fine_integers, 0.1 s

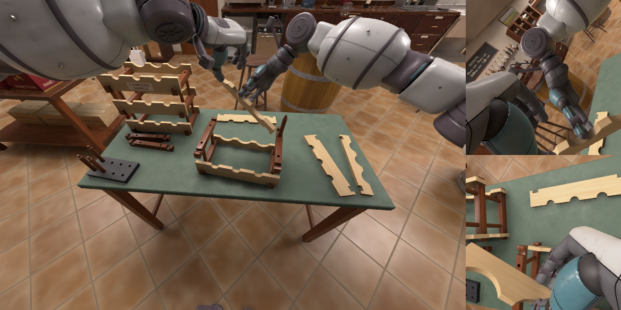R 751 15 287, -60 70 -38, 54 0 -84, 22, tips 22 34 153, 31 76 154, 6 77 154. L 719 59 392, 50 4 -87, -63 70 -34, 49, tips 22 -23 154, 29 -93 155, 6 -93 154. Base. Head 5 50. Camera 211 6 592, 64 5 -77, 8 -100 0
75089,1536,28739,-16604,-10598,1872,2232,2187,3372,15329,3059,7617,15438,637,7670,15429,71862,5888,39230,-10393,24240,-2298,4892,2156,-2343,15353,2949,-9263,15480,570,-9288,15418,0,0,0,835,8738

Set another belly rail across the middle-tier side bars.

75089,1537,28740,-16601,-10592,1876,768,2547,6264,14425,2965,5849,14814,661,6678,15029,73073,5989,37039,-10359,24161,-2329,3880,2151,-2891,15352,2949,-8693,15480,570,-8899,15418,-7,-17,-3,823,8729
